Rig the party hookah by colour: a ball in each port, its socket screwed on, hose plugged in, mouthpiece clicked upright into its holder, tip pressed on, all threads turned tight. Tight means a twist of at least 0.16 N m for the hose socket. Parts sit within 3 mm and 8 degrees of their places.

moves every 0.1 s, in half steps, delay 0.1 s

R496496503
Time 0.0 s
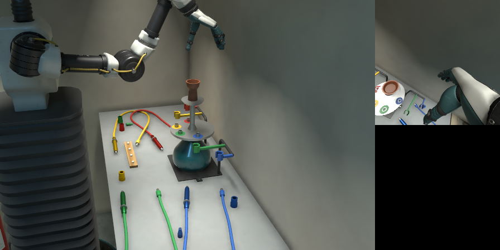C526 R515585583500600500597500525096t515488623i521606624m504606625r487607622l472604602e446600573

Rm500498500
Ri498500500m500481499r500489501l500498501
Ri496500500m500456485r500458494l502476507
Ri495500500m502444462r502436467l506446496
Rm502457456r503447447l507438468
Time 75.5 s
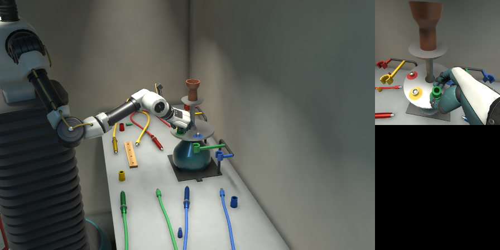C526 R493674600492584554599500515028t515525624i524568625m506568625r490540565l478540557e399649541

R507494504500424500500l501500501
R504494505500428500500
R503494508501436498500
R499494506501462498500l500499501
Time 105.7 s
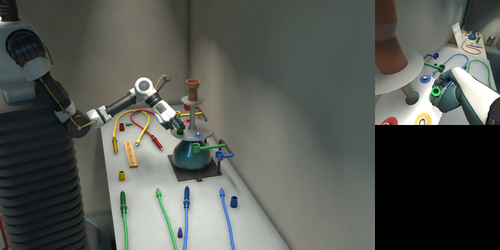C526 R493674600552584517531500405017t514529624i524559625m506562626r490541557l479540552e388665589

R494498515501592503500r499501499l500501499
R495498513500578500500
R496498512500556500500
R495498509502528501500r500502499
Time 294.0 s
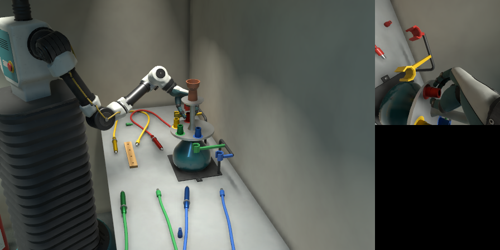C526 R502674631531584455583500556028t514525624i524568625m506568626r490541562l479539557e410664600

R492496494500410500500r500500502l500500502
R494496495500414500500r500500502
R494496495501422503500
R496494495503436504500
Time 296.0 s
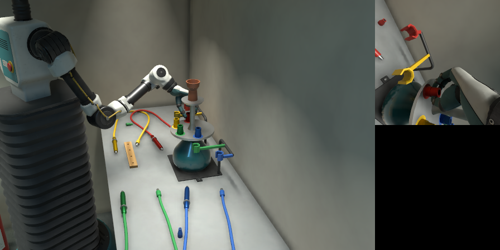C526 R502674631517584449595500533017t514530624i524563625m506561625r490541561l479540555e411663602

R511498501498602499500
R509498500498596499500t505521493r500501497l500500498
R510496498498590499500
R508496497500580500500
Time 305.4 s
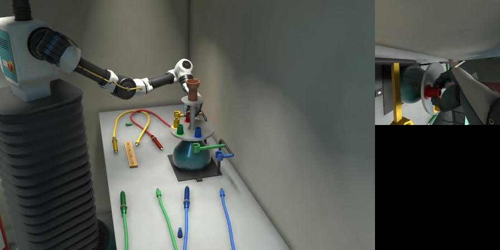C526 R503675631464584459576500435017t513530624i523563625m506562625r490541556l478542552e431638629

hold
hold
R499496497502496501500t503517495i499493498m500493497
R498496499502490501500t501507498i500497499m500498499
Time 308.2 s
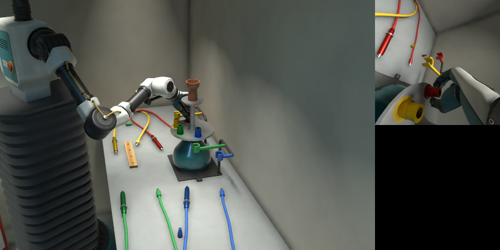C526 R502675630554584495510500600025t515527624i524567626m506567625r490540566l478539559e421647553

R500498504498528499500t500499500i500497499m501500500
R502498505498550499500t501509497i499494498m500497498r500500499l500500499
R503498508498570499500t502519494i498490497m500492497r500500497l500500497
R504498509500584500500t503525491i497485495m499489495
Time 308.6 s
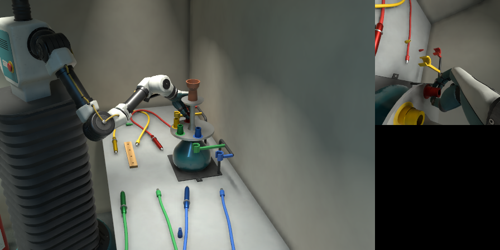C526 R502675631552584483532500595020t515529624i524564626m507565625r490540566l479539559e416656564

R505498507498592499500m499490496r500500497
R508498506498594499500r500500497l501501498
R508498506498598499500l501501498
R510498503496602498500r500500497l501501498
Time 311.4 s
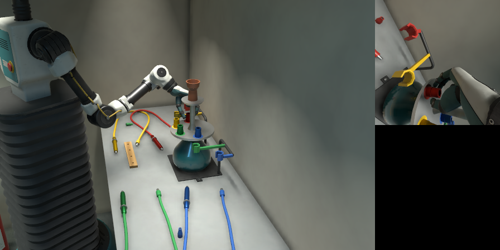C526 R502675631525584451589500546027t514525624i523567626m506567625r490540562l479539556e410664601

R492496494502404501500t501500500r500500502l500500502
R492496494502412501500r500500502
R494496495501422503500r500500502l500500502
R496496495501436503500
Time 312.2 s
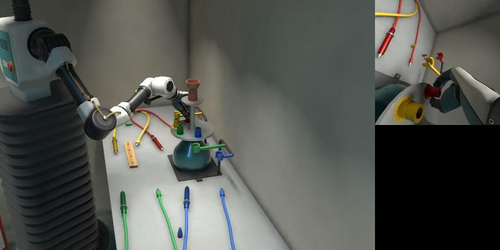C526 R502675631555584495509501600027t515526625i523567626m506568625r490540566l479539559e421648553

R500498500500504500500t500506500i500494500m500495500
R500498500500510500500
R498498504500518500500i500497500m500495500
R500498504500528500500t500500499i500500499m500494500
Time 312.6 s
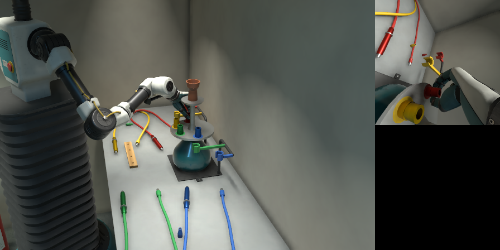C526 R502675631554584493512500599021t515529625i524565626m506565626r490540566l479539559e420648554

R502498505500550500500t501510497i499493498m500496498r500500499l500500499
R503498506500570500500t503520494i499489497m500492496r500500497l500500497
R503498508498584499500t503527491i498484496m500489494
R504498509498590499500t505526491i498486496r500500497
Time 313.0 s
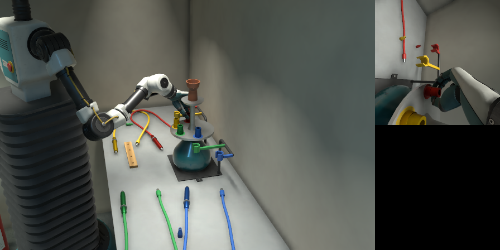C526 R502675631548584476544500590018t513530624i524564625m506562625r490540565l479539558e414660571

R505498507498596499500r500500497l501501498
R507498504496600500500t508527490l501501498
R508498502496602500500t510527490r500500497l501501498
R509498500496606500500t512527490i497489496r500500497l500500498
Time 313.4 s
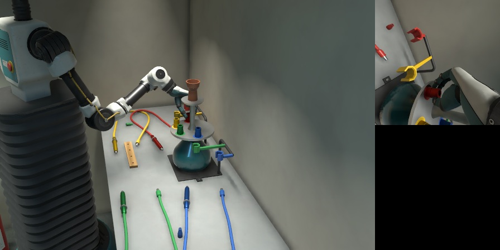C526 R502675631522585452591500542016t509530624i524561625m507562625r490540561l479540555e411664602

R507498499496604500500
R505496498497596501500t514527490m499492497r500501497l500500498
R504496500498588499500
R504496500498582499500t516527490m499494498l500501498
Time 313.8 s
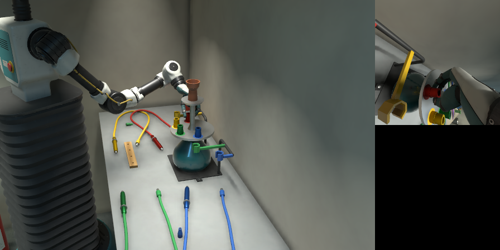C526 R503675630484584448596500471014t508531624i523561625m507559623r490540558l479540553e422652621

R506496501500570500500
R505496503502544501500t517526490i498488496m500496498r499501499
hold
R507496508502504501500
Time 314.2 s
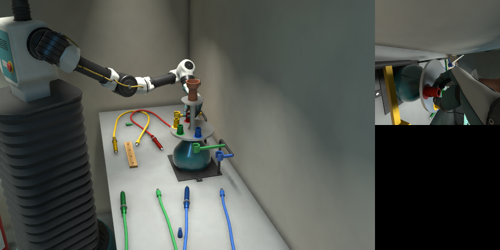C526 R502675630462584460572499430012t508533624i523562625m506557623r490541557l478541551e432637629

Rt518525490i498486496r500501499l500501500
hold
Rt515520493i499489497m499497499
R507496508502496501500t506508498i499496498m500499499
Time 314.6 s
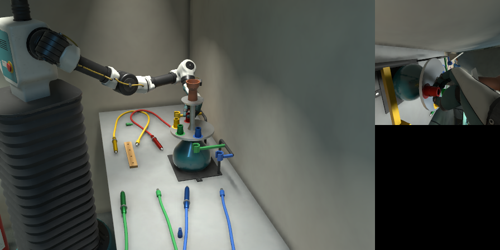C526 R502675630461583461570499429012t510533624i523562625m506557623r490543556l478542551e433636629

R508496511502492501500t499499500i500501500m500501500r500499500l500499500
R506498510502480501500t500497500i500503500m501503500
R504498509502466501500t501496500i500504500m500505500
R498498508502446501500t504495500i500506500m500506500r500499504l501499503
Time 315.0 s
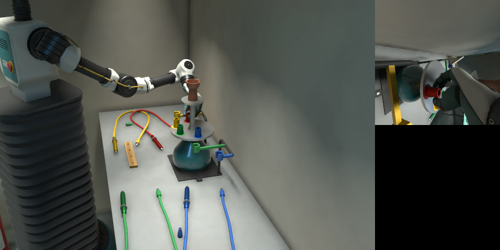C526 R503675631465583457577500436019t508529624i523565625m506561624r490542556l478541551e431638629

R493496505502426501500t507496500i500504500m500506500
R488496501502414501500t507497500i500501500m500506501r500499507l501498504
R486496497500408500500t504500500m500503501l500499505
R488496496501406498500t501501500m500500501r500499503
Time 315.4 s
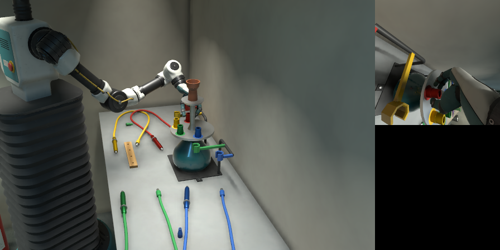C526 R503675632491584446599501485029t515524624i523569625m506569625r490540561l479540555e421652621

R488498496501408498500r500500502l500500504
R490496497500408500500r500500502
R490498497500408500500
R491496495500416500500r500500502
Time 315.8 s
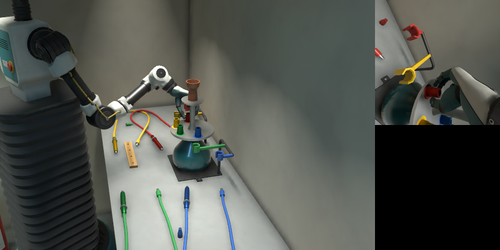C526 R502675631527584452587500550028t515526624i523568625m506568625r490540565l478539559e410664602

R491496495500430500500
R494496499502454501500
hold
R499496502
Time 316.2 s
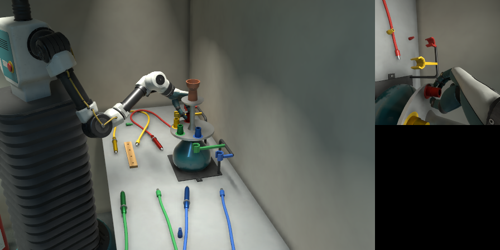C526 R502675631545584468558500582028t515526624i523568625m506568625r490540566l478539560e411663581

hold
R499498502500500500500t500501500i501498500m500498500
R500498500500502500500t500504500i501495500m500495500
R498498499500506500500m500495500
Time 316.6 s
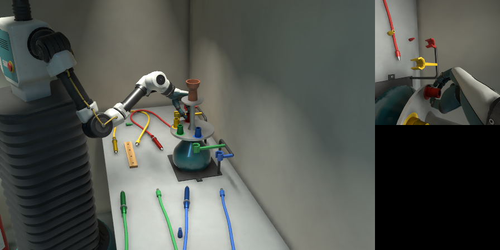C526 R502675631545584469558500582026t515526624i524567625m506567625r490540566l478539560e411663580

R499496502500516500500t500504500i500495500m500495500
R501498503500524500500t499500500i499499500m500499500
R503498504500546500500t501514496i498492498m500493497r500500498l501500499
R505498503497574501500t503528490i498487496m499487494r500500497l501500497
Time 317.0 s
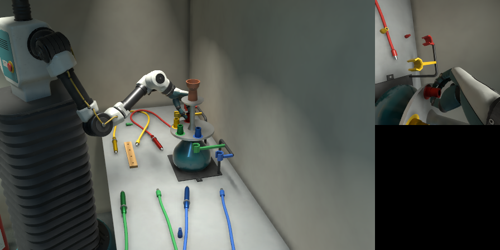C526 R502675631540584463569500573021t515528624i524564626m506563626r490540566l478539560e411664585

R506498505497590501500t505535485i497482493m499484492
R506498505498596499500t506533485r500500497
R508496502498594499500t509535485i497483494m499484493r500500497l501500498
R506496501498596499500t512535484l501501498
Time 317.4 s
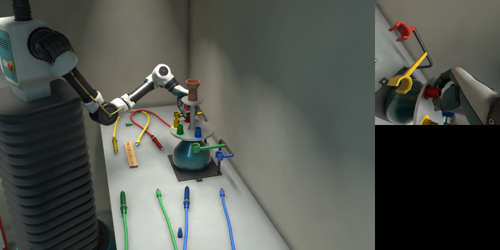C526 R503675631509584447599500517015t508530624i523560624m506560624r490540562l479539557e412662608

R505494498497594501500m499487494r500500497l501501498
R504496502499592502500t515536484i498488496m500489495r500500497l500500498
R503496504499582502500
R506494505500572500500t515535484i498484494m501494497r500501497l500500498
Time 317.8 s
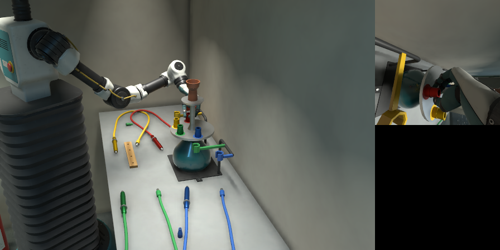C526 R503675630475584452588500453010t508532623i523561625m505554622r490540559l479540554e424649623

R506494505499552502500
R509494509502526501500t510530486m500492496l500501498
hold
Rr499501499l500501499
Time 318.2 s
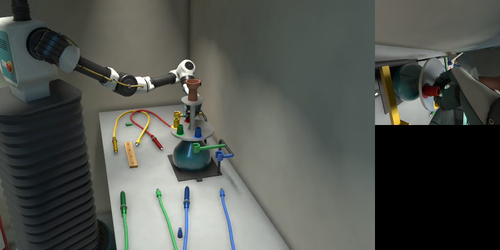C526 R502675629462584461570499429006t507536622i524561625m506552621r491541557l479540552e432637628

hold
Rt506515495i499491497m499497498r500501500
Rt501500500i500500501m499500500r501499500
R511492514t500498500i500502500m500502500
Rt501497500i500504500m501504500l500499500
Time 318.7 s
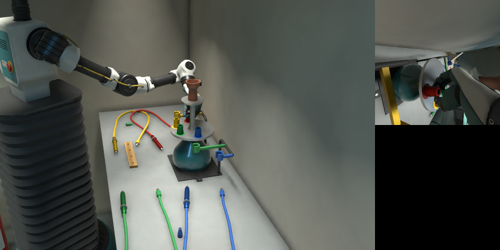C526 R502675630462584461570499429010t506533623i524562625m505553622r491541556l478541551e432637629

R506496510t503492500i500510499m501512500r500499502l500499502
R507496508t507490501i500510499m501515500r499499504l501498503
R507484508t509490501i500506500m501514500r499501506l501499505
R510460512t506496501i500500501m500510501r499501505l500499503
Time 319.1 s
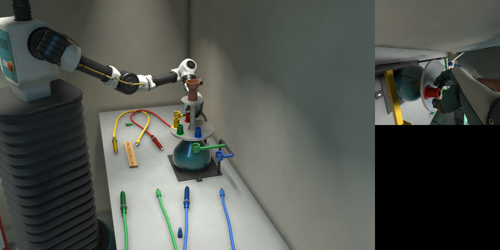C526 R503675631462584462570500429030t510524623i524572625m506567623r491539559l479539554e433635630

R509446527506504489500t503500501i500497501m500502502r500500503l500500502
R505450552511508474500m499498501r500500502l500500502
R501468564517510462500r500500502
R498484555522512457500m500498500r500500502
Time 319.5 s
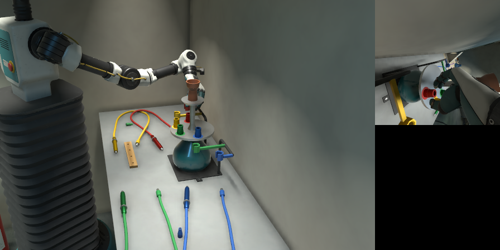C526 R506666640470590468567496426033t515523624i524570626m506572625r490540563l479539557e434631633

R495504536525514456500r500500502l500500502
R495516518525516456500
R492520503526516459500
R485516494529516461500
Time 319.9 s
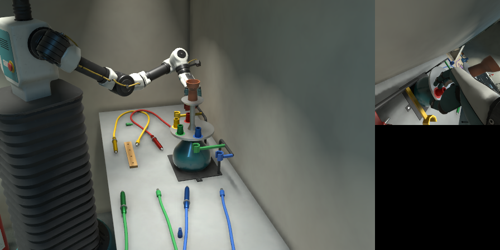C526 R507668647498599486557489418032t515523624i524570626m506570625r490540566l478539559e428639633

R478512491532516460500
R474508489531516462500
R471502487532516465500
R468496483531516466500
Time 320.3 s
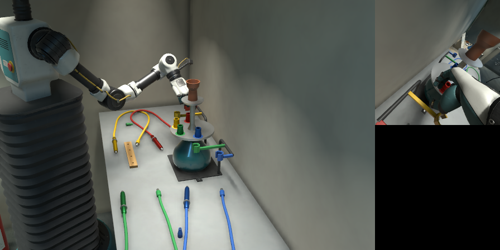C526 R504670646526596507544495410032t515523624i524570626m506570625r490540566l478539559e418652625

R474492484524512474500
R486494493
hold
R499498502500500500500
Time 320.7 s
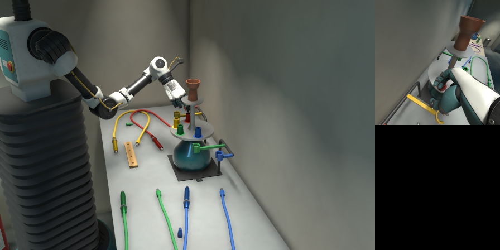C526 R500670644540590518538502407032t515523624i524570626m506570625r490540566l478539559e410659619

hold
hold
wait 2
R494494499
hold
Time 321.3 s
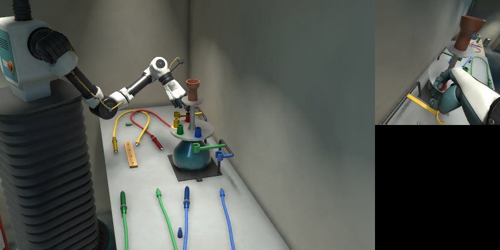C526 R500670644540590518538502407032t515523624i524570626m506570625r490540566l478539559e410659619

hold
hold
B501502505
B504506518
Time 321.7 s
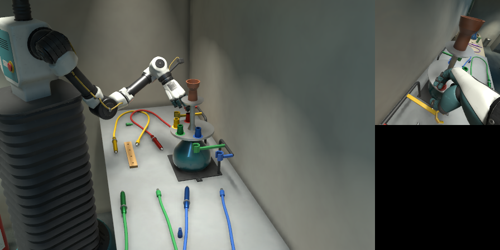C526 R500670644540590518538502408032t515523624i524570626m506570625r490540566l478539559e410660619

B509512536
B512518551
B514521559
B514522560
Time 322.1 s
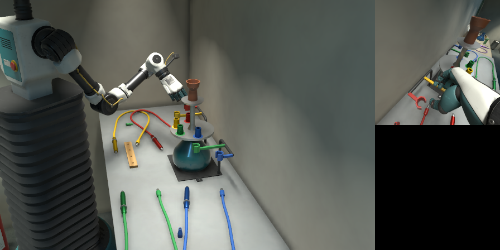C526 R495670668538590523548502413032t515523624i524570626m506570625r490540566l478539559e408660631

B513519553
B509514539
B504506520
B503503512
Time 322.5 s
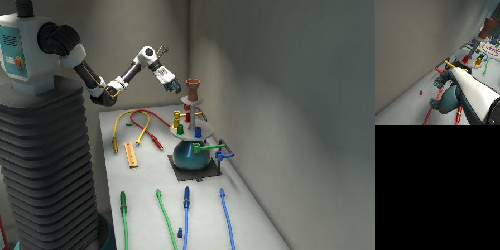C526 R485670699534590527560502420032t515523624i524570626m506570625r490540566l478539559e405660650

B506505521
B512510538
B517515553
B519517560
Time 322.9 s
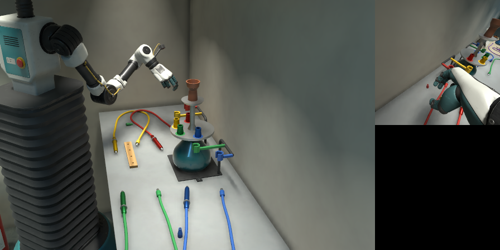C526 R480669712531590531566503425032t515523624i524570626m506570625r490540566l478539559e403660658

B519518560
B516515552
B511511538
B505505520
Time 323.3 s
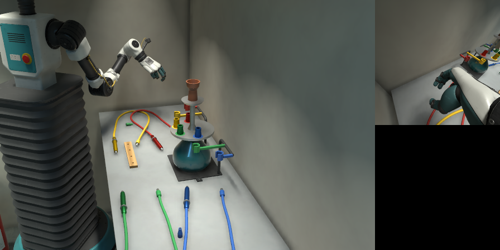C526 R461670748526590535578502437032t515523624i524570626m506570625r490540566l478539559e395660679

hold
hold
hold
hold
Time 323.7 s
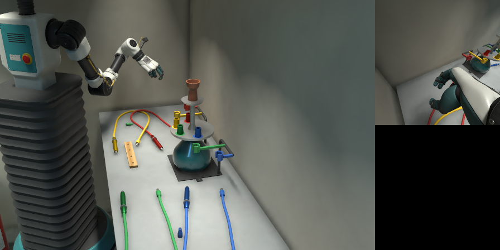C526 R460670749525590536579502439032t515523624i524570626m506570625r490540566l478539559e394660682

hold
hold
hold
hold
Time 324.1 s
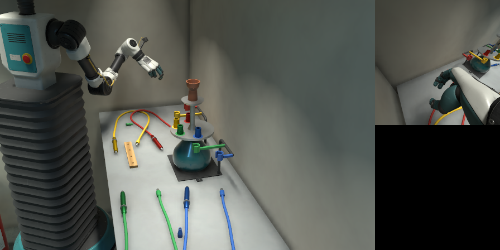C526 R459670750525590536579502439032t515523624i524570626m506570625r490540566l478539559e394660683

R518518482498498499500
R539542468496498500500
R553558453495498502500
R560562445495496502500
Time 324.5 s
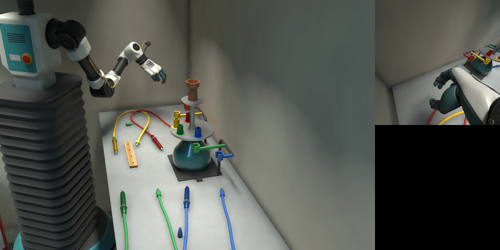C526 R465676746525591534580501440032t515523624i524570626m506570625r490540566l478539559e397661679

R562562437495496502500
R562558433495496502500
R562554428494498503500
R561548426494498503500
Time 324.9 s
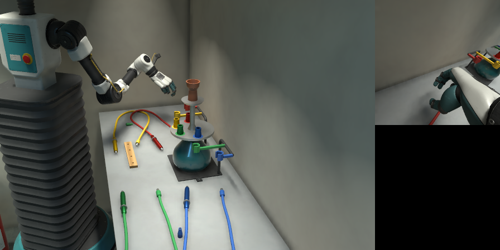C526 R479690732522592531581500442032t515523624i524570626m506570625r490540566l478539559e408663665

R563544422495498502500
R561540421495498502500
R559538420496500503500
R557542419496500503500
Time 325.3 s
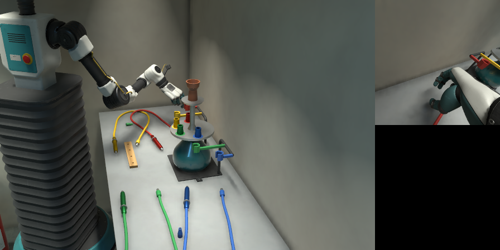C526 R492700716520594528582499443032t515523624i524570626m506570625r490540566l478539559e419661650

R557548419496502503500
R553550424
R546542432497502501500
R537532442
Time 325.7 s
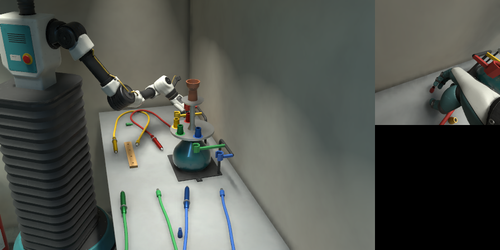C526 R504711699518595526582500442032t515523624i524570626m506570625r490540566l478539559e426656637

R520516465500502500500
hold
hold
hold
